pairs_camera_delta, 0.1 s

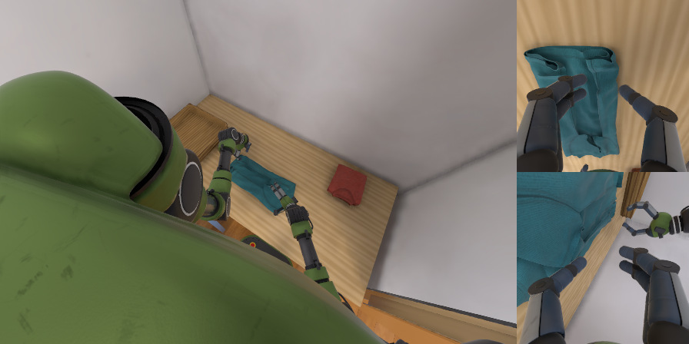R 96 89 919, -42 -58 70, -45 -54 -72, 46, tips 0 -32 145, 12 31 147, -12 31 147. L -91 -109 1037, -1 45 89, 69 -64 33, 46, tips 0 32 145, 12 -31 147, -12 -31 147. Base. Camera 960, 0 -45 -89

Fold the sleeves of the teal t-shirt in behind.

R: position x=+21 y=-5 z=+6 rotation rx=-0.1 ry=+7.8 rz=-24.2 grip=+1 index index_x=+0 index_y=+1 index_z=+0 middle middle_x=+0 middle_y=+0 middle_z=+0 | L: position x=-10 y=-6 z=+5 rotation rx=-0.1 ry=-3.2 rz=-6.4 grip=+1 thumb thumb_x=+0 thumb_y=+1 thumb_z=+0 index index_x=+0 index_y=-1 index_z=+0 middle middle_x=+0 middle_y=+0 middle_z=+0 | base forward=+0 left=+0 turn_left=+0.0
